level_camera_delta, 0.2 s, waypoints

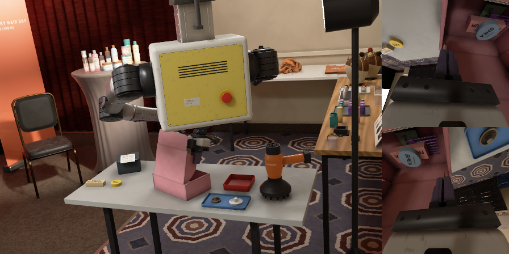R -53 673 1743, -24 94 -23, 71 1 -70, 2. L -188 672 1888, -25 94 -23, 64 -2 -77, 2. Base. Camera 830, -3 28 96, 99 11 0

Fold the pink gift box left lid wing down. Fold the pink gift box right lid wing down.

R508513505489501511498 L508513507490500512498 B500500500
